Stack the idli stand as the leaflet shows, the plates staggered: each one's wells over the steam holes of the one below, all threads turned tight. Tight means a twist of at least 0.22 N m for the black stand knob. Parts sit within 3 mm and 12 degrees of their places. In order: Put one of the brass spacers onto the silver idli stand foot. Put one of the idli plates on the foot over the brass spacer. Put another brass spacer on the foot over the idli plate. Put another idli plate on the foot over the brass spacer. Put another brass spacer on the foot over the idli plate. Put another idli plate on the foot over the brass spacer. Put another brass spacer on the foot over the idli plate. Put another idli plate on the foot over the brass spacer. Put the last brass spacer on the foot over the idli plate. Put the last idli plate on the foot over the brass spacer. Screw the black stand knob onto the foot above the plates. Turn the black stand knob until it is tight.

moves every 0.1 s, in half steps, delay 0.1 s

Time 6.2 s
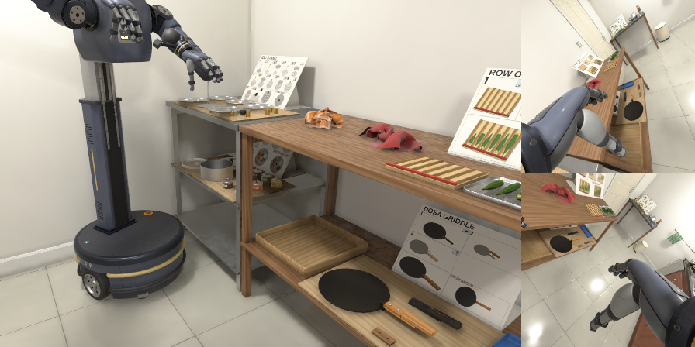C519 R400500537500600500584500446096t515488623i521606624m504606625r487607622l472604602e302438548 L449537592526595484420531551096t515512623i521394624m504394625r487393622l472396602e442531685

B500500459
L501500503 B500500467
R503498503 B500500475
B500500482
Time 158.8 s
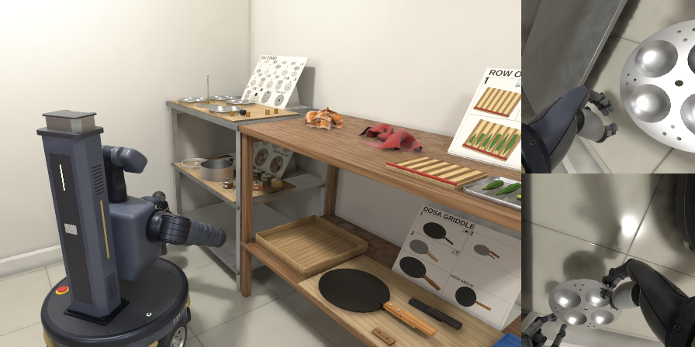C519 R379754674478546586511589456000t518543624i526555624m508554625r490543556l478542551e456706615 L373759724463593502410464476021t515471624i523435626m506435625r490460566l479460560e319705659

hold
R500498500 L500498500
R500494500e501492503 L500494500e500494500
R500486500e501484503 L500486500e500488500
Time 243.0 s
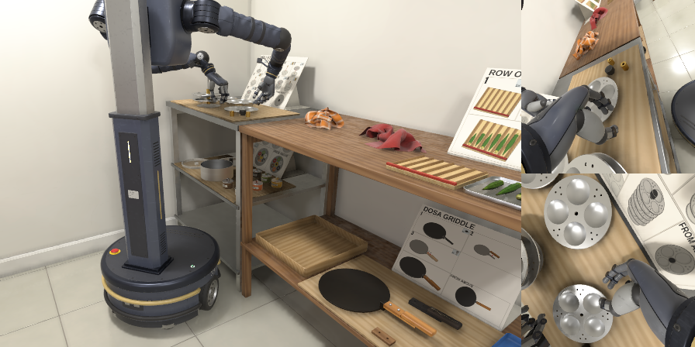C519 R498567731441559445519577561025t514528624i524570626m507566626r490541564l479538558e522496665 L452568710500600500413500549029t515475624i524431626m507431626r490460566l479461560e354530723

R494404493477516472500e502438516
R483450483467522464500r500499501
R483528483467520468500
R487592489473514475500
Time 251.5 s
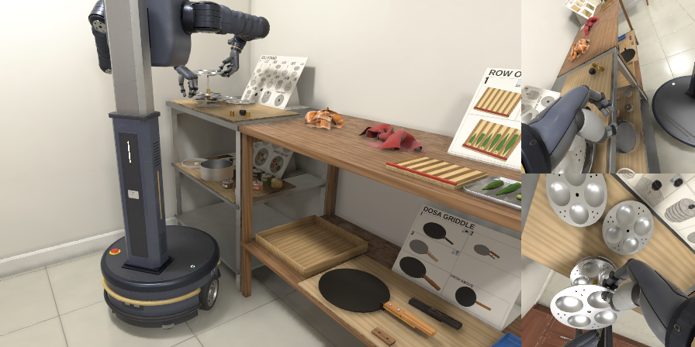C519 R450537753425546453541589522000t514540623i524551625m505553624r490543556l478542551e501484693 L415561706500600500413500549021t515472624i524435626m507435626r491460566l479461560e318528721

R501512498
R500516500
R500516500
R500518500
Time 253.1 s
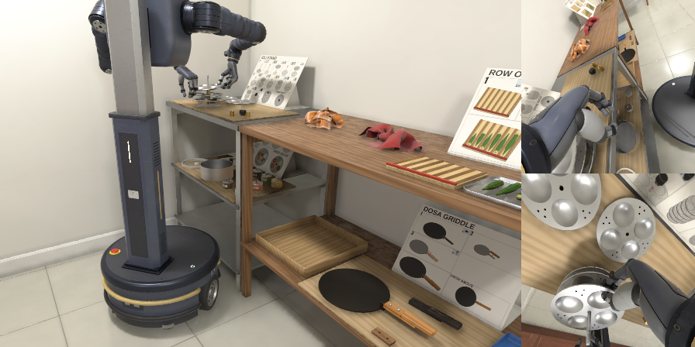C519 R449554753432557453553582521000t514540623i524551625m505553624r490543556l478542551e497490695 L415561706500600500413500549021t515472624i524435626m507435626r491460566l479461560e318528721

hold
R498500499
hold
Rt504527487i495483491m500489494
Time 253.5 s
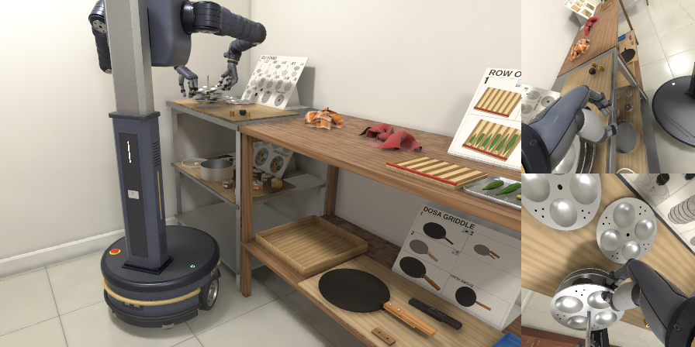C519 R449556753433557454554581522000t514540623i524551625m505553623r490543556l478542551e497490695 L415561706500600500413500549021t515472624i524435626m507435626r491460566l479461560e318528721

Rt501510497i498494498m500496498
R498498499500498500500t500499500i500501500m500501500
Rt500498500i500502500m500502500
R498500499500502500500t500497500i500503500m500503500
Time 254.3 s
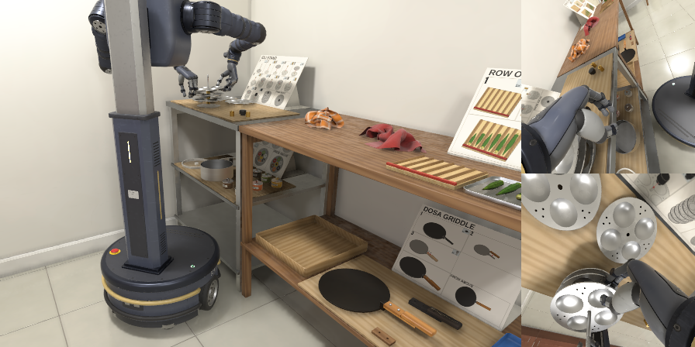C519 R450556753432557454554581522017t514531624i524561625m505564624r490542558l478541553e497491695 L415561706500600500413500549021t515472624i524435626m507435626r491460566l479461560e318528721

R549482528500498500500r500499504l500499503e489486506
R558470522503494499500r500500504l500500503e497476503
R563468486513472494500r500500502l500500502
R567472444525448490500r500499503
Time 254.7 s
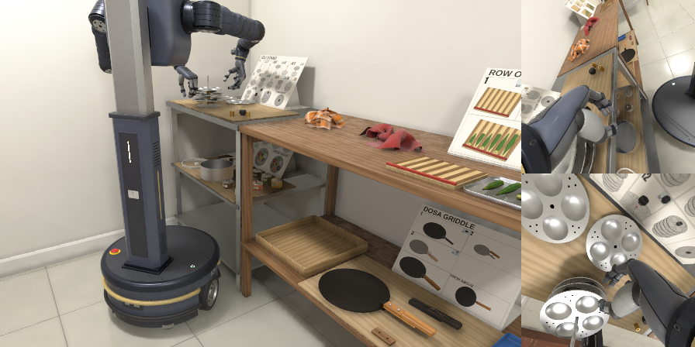C519 R461551758435559452553580526032t515524624i524571625m506571625r490541563l478540557e495488697 L415561706500600500413500549021t515472624i524435626m507435626r491460566l479461560e318528721

R563480421531438491500r500500502
R556488410534436494500r500500502l501500501
R547496407535436498500l501500501e585486396
R536500407533438502500m501500500e575490389 Le499496502
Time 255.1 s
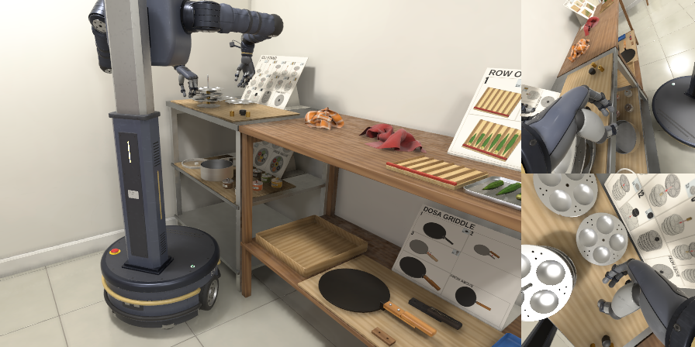C519 R477548737468577445532563571032t515523624i524571625m506571625r490541566l479539559e519482674 L415561706500600500413500549021t515472624i524435626m507435626r491460566l479461560e318527721

R526506405532438506500e565498381
R518510402531440510500e555508375
R511510404530440516500e539510378
R504518401527440519500
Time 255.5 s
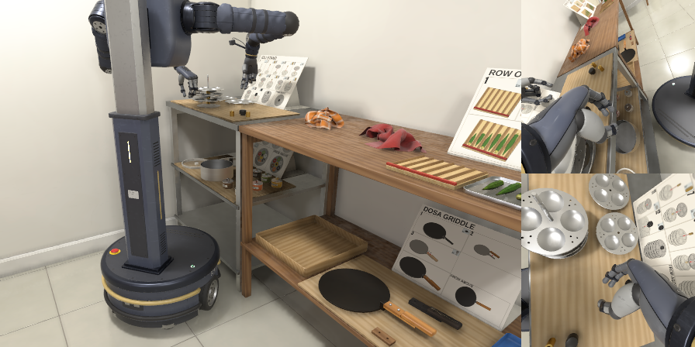C519 R482550719485587454495546589032t515523624i524571625m507571625r490541566l479539559e529482654 L415561706500600500413500549021t515472624i524435626m507435626r491460566l479461560e318528721

R496524400526442523500
R486530398522444526500
R476532401517444528500
R469536402514444531500
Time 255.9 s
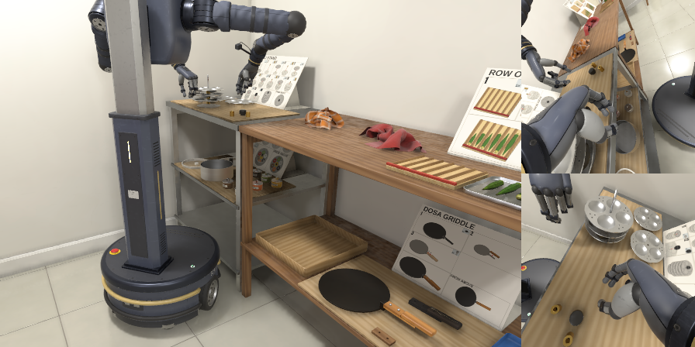C519 R481556697487593465450524583032t515523624i524571625m507571625r490541566l479539559e533483628 L415561705500600500413500549021t515472624i524435626m507435626r491460566l479461560e318526721

R464538405509448531500 L500500500
R464538411506452530500
R471530431504464523500
R481520456501476515500
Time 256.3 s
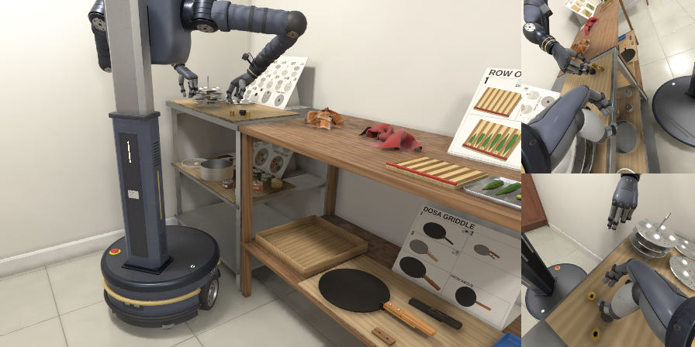C519 R473564677480592466419504559032t515523624i524571625m507571625r490541566l479539559e533484618 L415561705500600500413500549021t515472624i524435626m507435626r491460566l479461560e318526721

R489510479499488508500
R497504492499496504500
hold
hold
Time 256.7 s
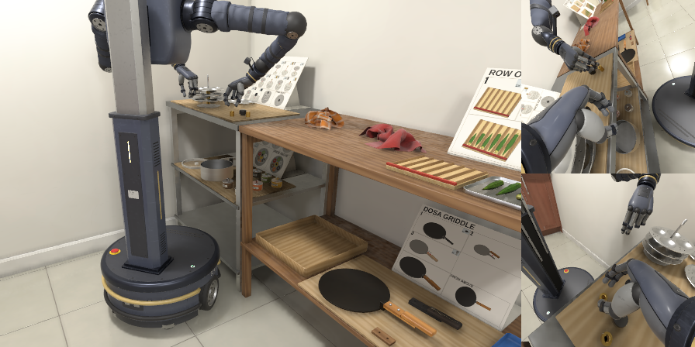C519 R471566673478591464415500553032t515523624i524571625m507571625r490541566l479539559e533485617 L415561706500600500413500549021t515472624i524435626m507435626r491460566l479461560e318526721

hold
R500520500
R500540500
R500546500
R501540503
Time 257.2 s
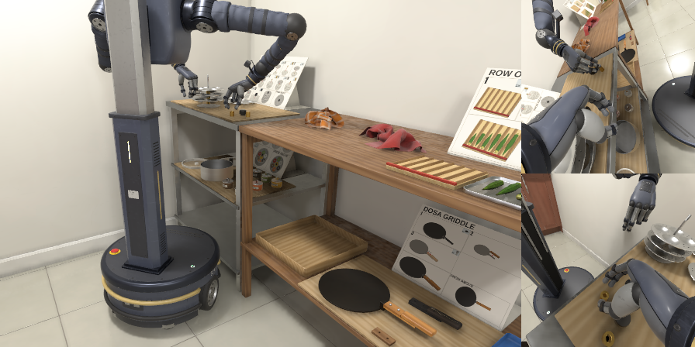C519 R471570673478590464415500553032t515523624i524571625m507571625r490541566l479539559e533487619 L415561705500600500413500549021t515472624i524435626m507435626r491460566l479461560e318526721

R500522500
hold
R499500497
hold
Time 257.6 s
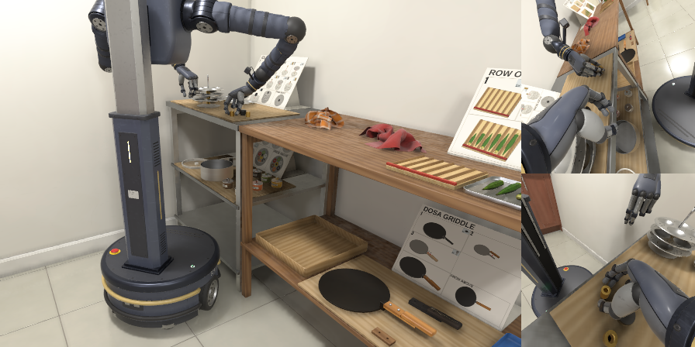C519 R471576673477590464415500553032t515523624i524571625m507571625r490541566l479539559e532489621 L415561706500600500413500549021t515472624i524435626m507435626r491460566l479461560e318526721

R500500500500498500500t500503500i500496500m500496500
Rt500510500i500495500m500490500
R499500502500498500500i500495500m500496500
Rt500503500i500495500m500495500
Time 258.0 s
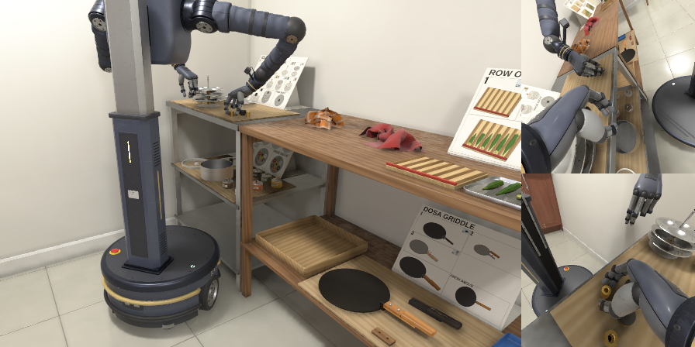C519 R471576673478591464414500552025t515527624i524568625m507566625r490541566l479539559e532489622 L415561706500600500413500549021t515472624i524435626m507435626r491460566l479461560e318526721

R500500500500502500500t500502500i500495500m500497500
Rt501505499i499496499m499496499r500500499
Rt502521493i498490497m499490496r500500497l500500498
Rt504533485i497485494m499484492
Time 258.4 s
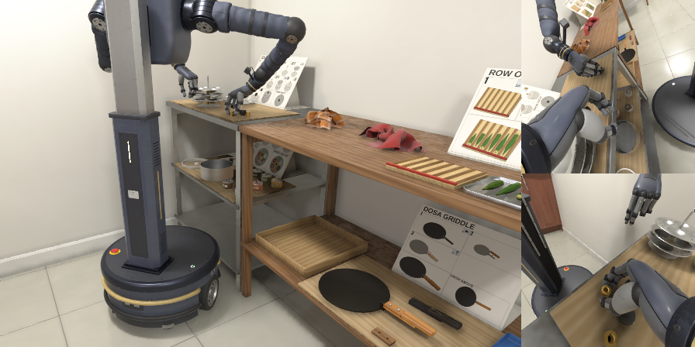C519 R471576673478591464415500552015t515532624i524562625m507562625r490541566l479539559e532489622 L415561706500600500413500549021t515472624i524435626m507435626r491460566l479461560e318526721

R500496500t503527488i498487495m499485493r500500497l501500497
R500478500t502524490m499486494r500500497
R497458501t501520492i498488496m499487495l501501498
R494438510t501517493i498490496m500489495r500500497l500500498
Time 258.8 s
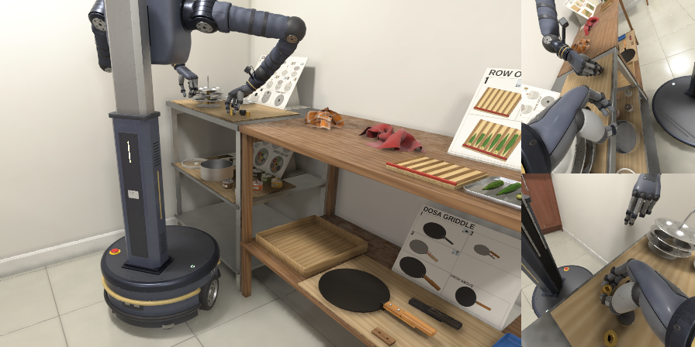C519 R471574673478590464415500552010t516536623i524561625m505561625r490540562l479539556e533488621 L415561706500600500413500549021t515472624i524435626m507435626r491460566l479461560e318526721

R491422524t501514495i499493497m501492496l500500498
R480412546t500511496i499494498m501493497r500501497l500500498
R472408568t500510497i499495499m501494498r500501497l500501498
R463412584t500509498l500501498
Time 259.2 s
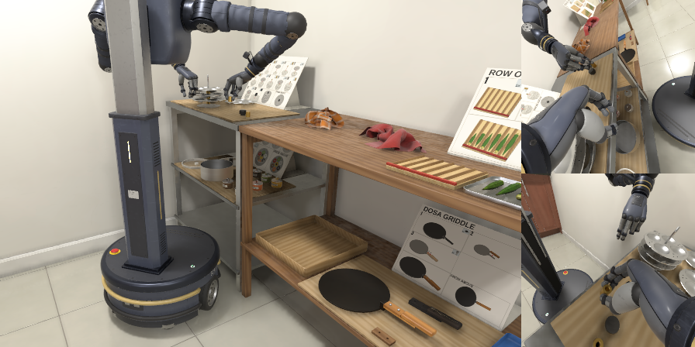C519 R469558678478591464415500552010t515535623i524561624m506561625r490541560l479540554e533485620 L415561705500600500413500549021t515472624i524435626m507435626r491460566l479461560e318526721

R460420594r500501498e500498590
R457430601500500500500t500509497i499496498l500501499
R455442607t500508498i499497499m500496498r500501499l500501499
R453454611t500506498i499498499r500501499
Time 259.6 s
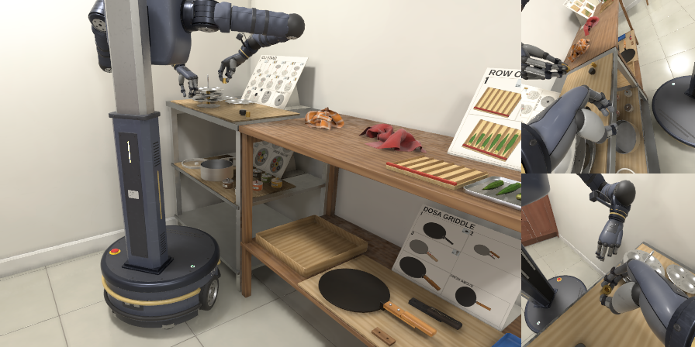C519 R460540699478591464415500552011t515534624i524560625m507561625r490542557l478541552e532485639 L415561706500600500413500549021t515472624i524435626m507435626r491460566l479461560e318527721

R452464614
R449476615
R448486617t500508498e442500611
R452494612t501510497i499496499m499494498e434500603
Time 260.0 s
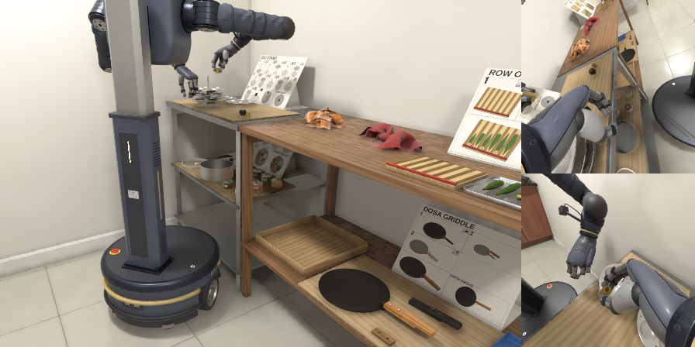C519 R449532724478590463415500552012t514533624i523561625m507561625r490543556l478542551e524486665 L415561706500600500413500549021t515472624i524435626m507435626r491460566l479461560e318527721

R456500603t501511497e433502590
R468504578e444504566
R481504550m500494497e463500541
R493502525t500509497
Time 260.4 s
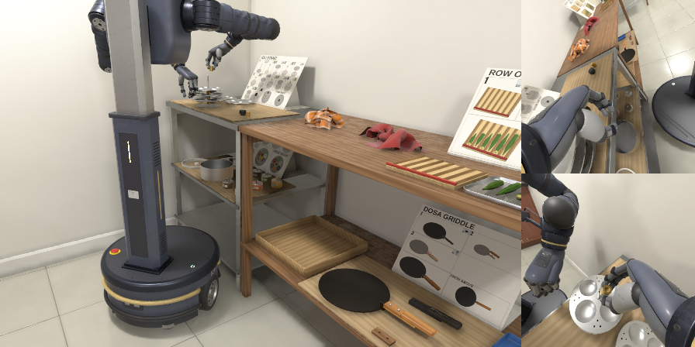C519 R440531746478590463414500552011t515534624i523561625m506561625r490543556l478542551e510486684 L415561706500600500413500549021t515472624i524435626m507435626r491460566l479461560e318526721

R499500508t500508498
Rt500507498i500496499m500495498
hold
Ri500497499
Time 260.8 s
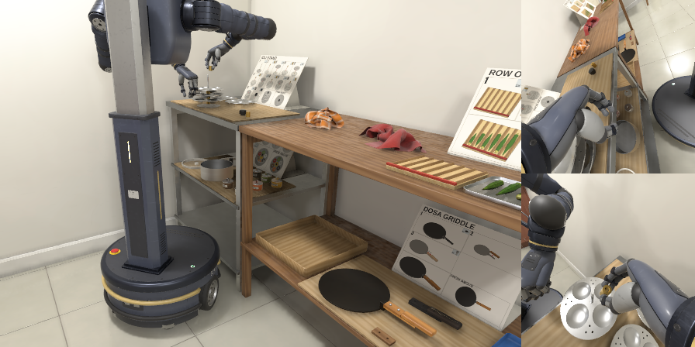C519 R439531750478591464415500552012t514534624i523560625m506561625r490543556l478542551e508486687 L415561705500600500413500549021t515472624i524435626m507435626r491460566l479461560e318526721

hold
Rt500507498i499498499m500496498
Rt500506498
R495500492505500498500
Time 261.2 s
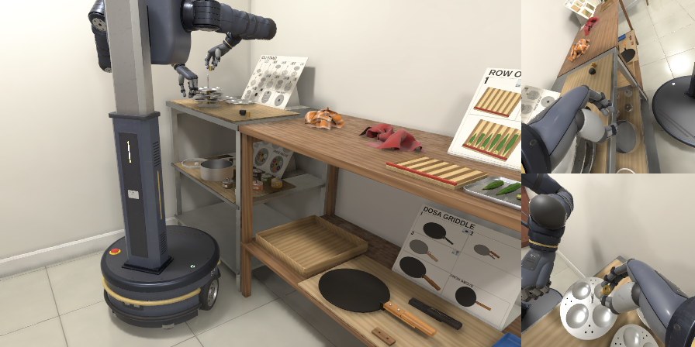C519 R439531750478591464415500552012t514534624i524560625m506561625r490543556l478542551e508486687 L415561706500600500413500549021t515472624i524435626m507435626r491460566l479461560e318526721

R490502477511500494500t500508497i499497499m500495498
R486502469516500491500t500511497i499496499m500494498
R484502468518500492500t500513496i499495498m500493497
R488506476513500494500t501514495i499494498m500492496
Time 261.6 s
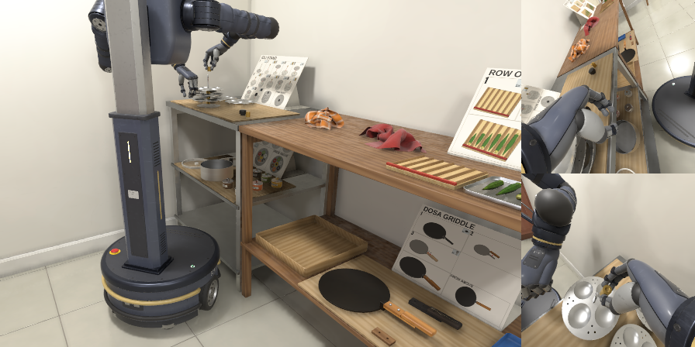C519 R436532745483595473415499552011t514534624i523561625m506561625r490543556l478542551e512484682 L415561706500600500413500549021t515472624i524435626m507435626r491460566l479461560e318526721

R495514490
R498518499t501512496m500492497
R499518502
R500526500t501513496
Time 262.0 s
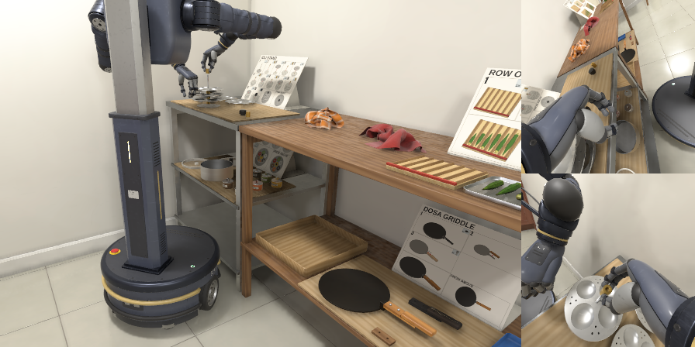C519 R435534743484596476415499552011t514535623i523560624m506561625r490543556l478542551e513485681 L415561706500600500413500549021t515472624i524435626m507435626r491460566l479461560e318526721

R501540498
R501552498e495520502
R500562500
R500558500
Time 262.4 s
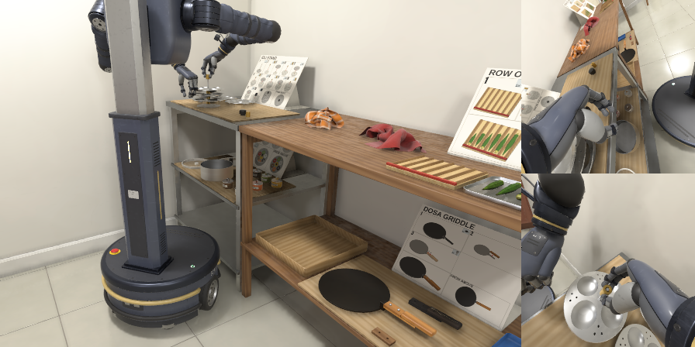C519 R435543743484596476415499552011t514535623i523560624m506561625r490543556l478542551e512489681 L415561705500600500413500549021t515472624i524435626m507435626r491460566l479461560e318526721

R500542500t501511497i499495499
R500522500
R500508500m500493497
Rt501510497i499496499
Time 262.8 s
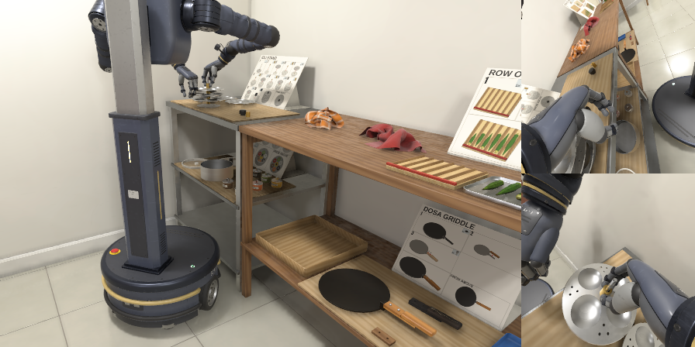C519 R435553743484596476415499552011t514534624i523560625m506561625r490543556l478542551e511494681 L415561706500600500413500549021t515472624i524435626m507435626r491460566l479461560e318526721

Rt501509497i499497499m500495498
Rt501507498
Rt500504499i500499500m500498499 Lt500499500i500502499m500502499
R500500500500498500500t500501500i501500500m500499500 L500500500500498500500t500490498i499506499m499506498r499500498l500500499
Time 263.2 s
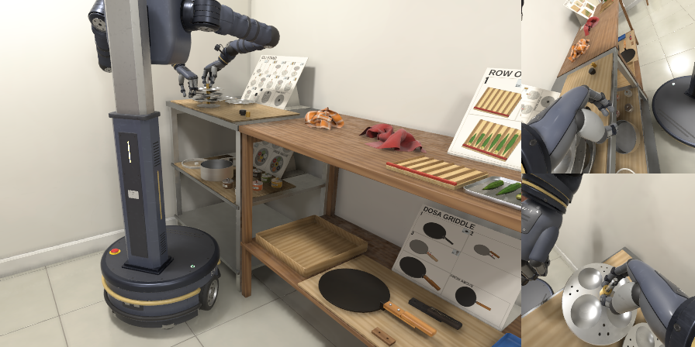C519 R435553743484596476415499552012t514534624i523560625m506561625r490543556l478542551e511494681 L415561706500600500413500549021t515472624i524435626m507435626r491460566l479461560e318526721

Rt500499500i500501500m500501500 Lt500499500i500502500m500502500r499500500l500501500
R500500500500500500500t500498500i500503500m500503500 L500500500500500500500t501489497i499506499m500505498r500500498l500500499
R503494503500502500500t500496500i499504500m500504500 L503492510500498500500t499503501i500498500m500498501r500500501l500500501
R509480514t500493500i500507500m500507500r500499502l500499501 L504480527499490497500
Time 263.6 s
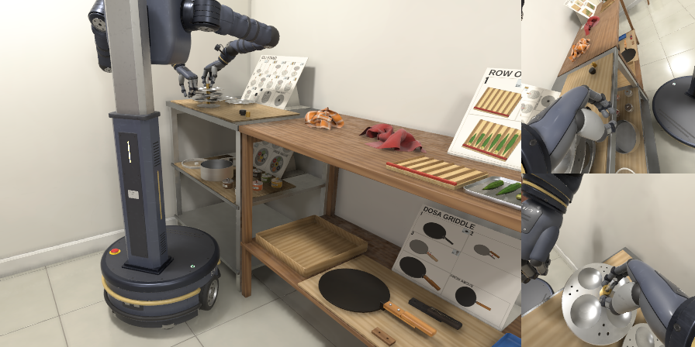C519 R436553743484596476414499552016t514531624i524563625m506563625r490543556l478542551e511494681 L415561706500600500413500549009t516464622i523441625m506440624r490460565l479461559e318526721

R519458529m500505500r500497503l501497503 L510462553498480495500i501497501
R526436538i500503500r500498506l500499504e494468515 L515444579497468492500t500502501
R536416529496500500500t501499500r500499504l500499503e502458507 L518432597498460489500
R547402505492500503500r500500503l500500502e513458494 L519428606498456489500
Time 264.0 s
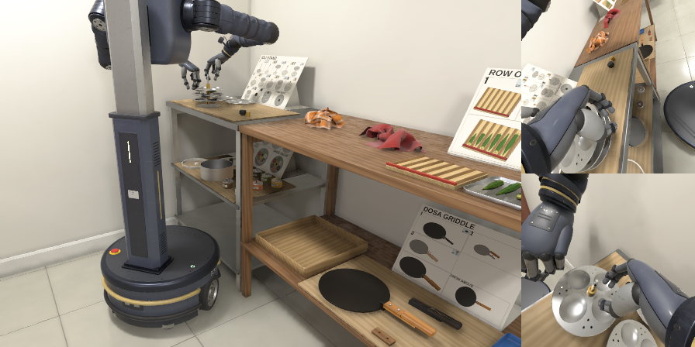C519 R440542750484596476415499552028t514525624i524569625m506569625r490540561l478540554e511490683 L418551719505600498405505531016t515469624i524438625m506438625r490460566l478461560e317523723

R565410480492500505500r500500502l500500503e530464471 L521432611499454487500
R589434464492500505500r500500502e541472454 L524442614499452487500
R603462454490500505500r500500502l500500503 L527456620501450485500
R611482451490500503500r500500502l501500502 L526470626504448484500
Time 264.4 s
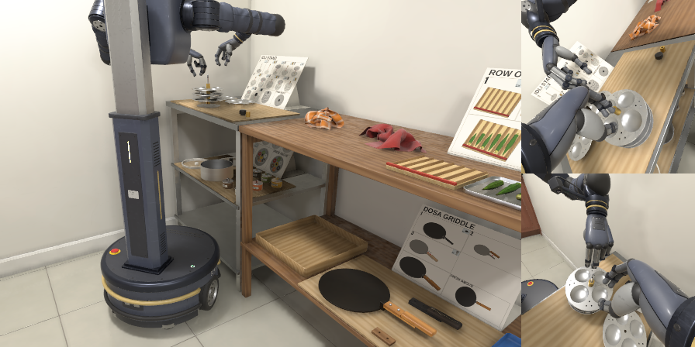C519 R457524744481593470415499552028t515525624i523569625m506569625r490540563l478540557e517482677 L423537745515599500401515496016t515469624i524438625m506438625r490460566l478461560e319518727

R609496452492500503500r500500502 L526492628504446484500
R603504454492500503500l501500501e529500447 L526512628506446485500
R586508460e521500457 L525532623507448488500
R560506472497498501500e513500471 L525550619509450488500
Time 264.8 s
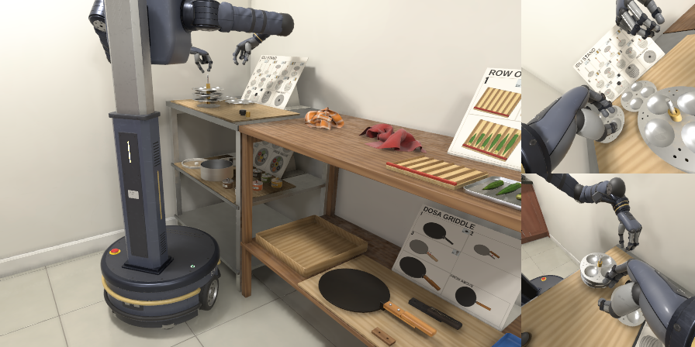C519 R480523734478591465415500553028t515525624i523569625m506569625r490540566l479540559e525482664 L429537774524597510413526458016t515469624i524438625m506438625r490460566l478461560e325519728

R534506485497498501500 L525564613511452489500
R515502495 L523576607511452489500
R502500501498500499500 L522580603512454492500
L521582596511458494500
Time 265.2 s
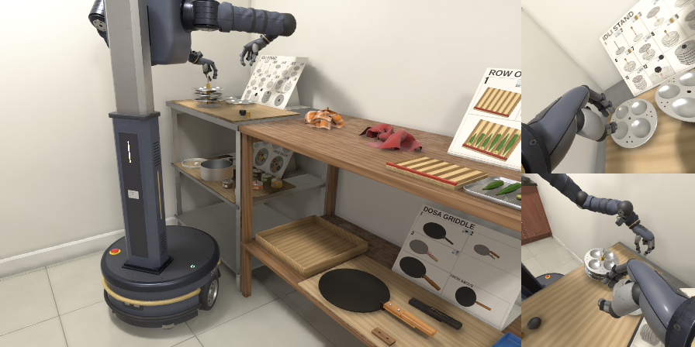C519 R486524731478591464415500552028t515525624i523569625m506569625r490540566l479539560e527482660 L435551799525593525436536432016t515469624i524438625m506437625r490460566l478461560e339525727

L519568578510466495500
L516548553510476497500
L510528530507486498500
L505514510
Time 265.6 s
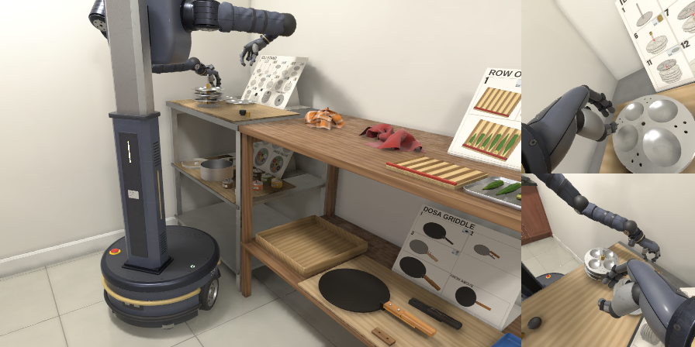C519 R486524731478591464415500552028t515525624i523569625m506569625r490540566l479539560e527482660 L438563815522591535454541422016t515469624i524438625m506437625r490460566l478461560e357527724

L499504502502498501500
L500502500502498501500
L501502498
hold
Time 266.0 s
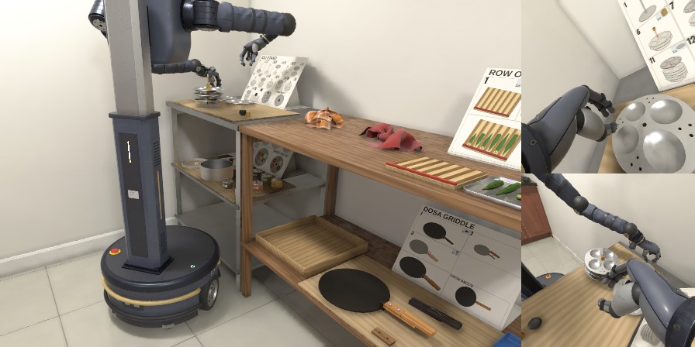C519 R486524731478591464415500552028t515525624i523569625m506569625r490540566l479539560e527482660 L438564816521591537456542421016t515469624i524438625m506437625r490460566l478461560e360527723

hold
L500520500
L500540500
L501544498
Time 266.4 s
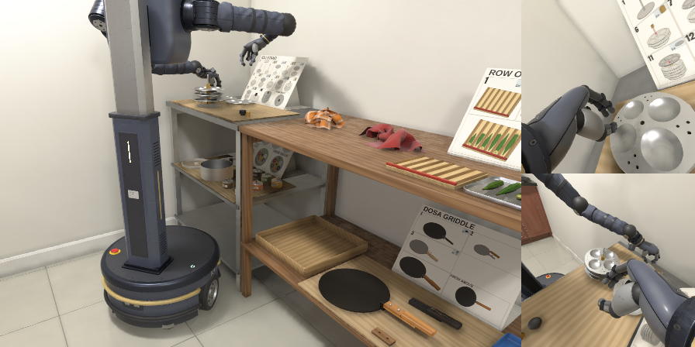C519 R486524731478591464415500552028t515525624i523569625m506569625r490540566l479539560e527482660 L438568816521591537455542421016t515469624i524438625m506437625r490460566l478461560e360527723

L496536499
L478522491
L455510483
L443504476
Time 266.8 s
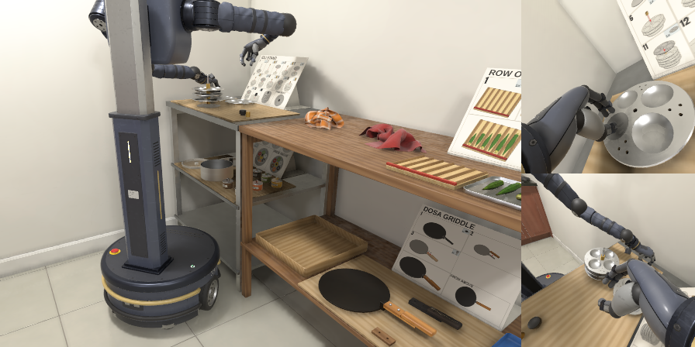C519 R486524731478591464415500552028t515525624i523569625m506569625r490540566l479539560e527482660 L435574814521591537455542421016t515469624i524438625m506437625r490460566l478461560e360530721

L441502469e425528484
L445502459t499503500e424528479
L452504452
L459504446t498504501
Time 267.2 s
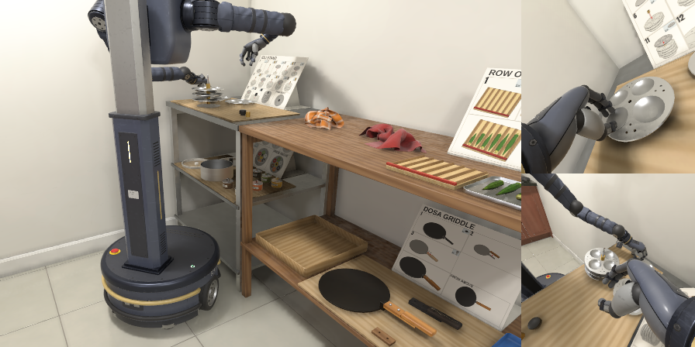C519 R486524731478591464415500552028t515525624i523569625m506569625r490540566l479539560e527482660 L423574807521590537456543421014t516466624i524438625m506437625r490460566l478461560e345537717

L462502443t498505501
L465502440
L465504440t499506501
L467504440
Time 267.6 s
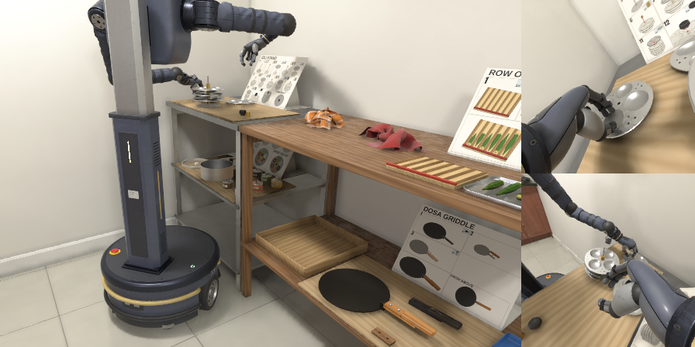C519 R486524731478591464415500552028t515525624i523569625m506569625r490540566l479539560e527482660 L415574794521590537456543421015t515467624i524438625m506437625r490460566l478461560e332543708

L467504440
L471502448
L476502456t500505501
L487502473
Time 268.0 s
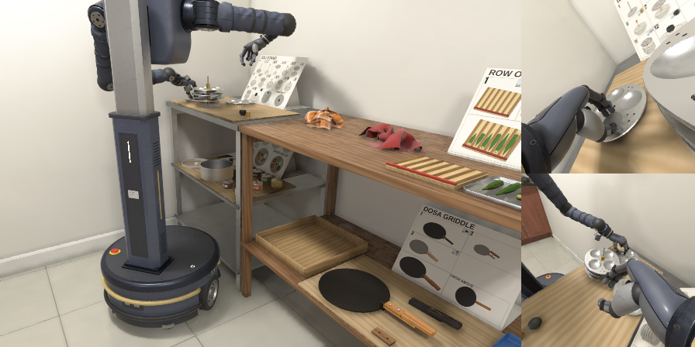C519 R486524731478591464415500552028t515525624i523569625m506569625r490540566l479539560e527482660 L409574782521590537456543421017t514469624i524438625m506437625r490460566l478461560e323547699

L495504492t500504501
Lt500503501
hold
L500498500t500506501i500497500m500497500
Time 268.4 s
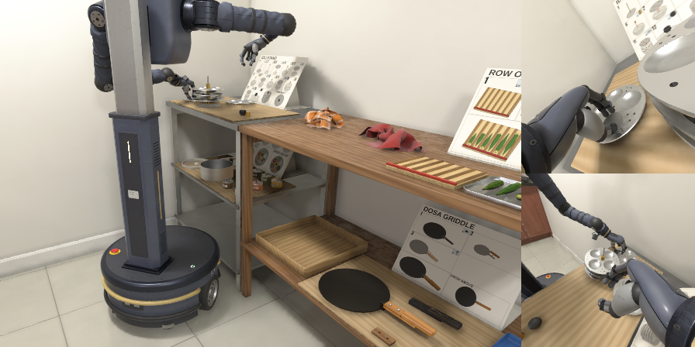C519 R486524731478591464415500552028t515525624i523569625m506569625r490540566l479539560e527482660 L408574780521590537456543421018t514470625i524438625m506437625r490460566l478461560e320547697

L501480503
R500500500500498500500 L503454503499504502500e489480528
L499428502494518504500t501500500
R500500500500502500500 L494416498487534506500t501497499
